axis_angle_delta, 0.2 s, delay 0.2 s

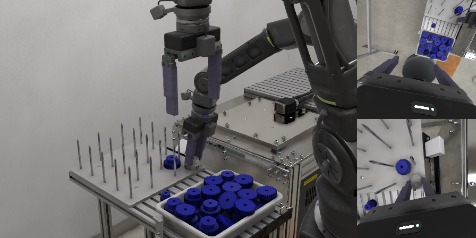R 702 -115 44, 22 2 -98, 13 -99 0, 35. L 436 154 368, 0 0 -100, 0 -100 0, 110. Camera -210 816 714, 67 -64 -39, -70 -72 -2

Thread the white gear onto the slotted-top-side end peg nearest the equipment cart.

right position: 0.0 0.0 0.0; gripper: 4.6
left position: 0.0 0.0 0.0; rotation: 0.16 -0.99 -0.05 0.1
